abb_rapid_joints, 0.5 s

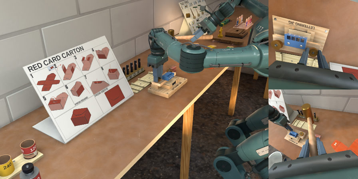R joints 113 38 -95 131 64 -68 -105, 435 -33 198, 66 34 -67, 46 -89 0, 23. L joints 94 42 -91 88 93 -91 -141, 515 221 69, 0 0 -100, 12 99 0, 29. Torso joints 261. Base. Camera 38 1268 613, 45 -76 -47, -87 -49 -4
T_ROB_R: MoveAbsJ [113.4,37.8,-95.0,130.9,64.2,-67.7,-104.6], vmax, fine, tool0;
T_ROB_R: g_MoveTo 22.8;
T_ROB_L: MoveAbsJ [93.6,42.3,-91.5,88.1,92.9,-91.0,-141.2], vmax, fine, tool0;
T_ROB_L: g_MoveTo 28.8;
Set_torso [261.1];
Set_base [0.0,0.0,0.0];

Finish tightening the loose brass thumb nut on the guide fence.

T_ROB_R: MoveAbsJ [112.6,38.1,-95.5,132.0,61.3,-67.6,-103.1], vmax, fine, tool0;
T_ROB_R: g_MoveTo 0.0;
T_ROB_L: MoveAbsJ [94.6,42.4,-91.6,88.0,93.5,-91.4,-121.4], vmax, fine, tool0;
T_ROB_L: g_MoveTo 43.8;
Set_torso [267.8];
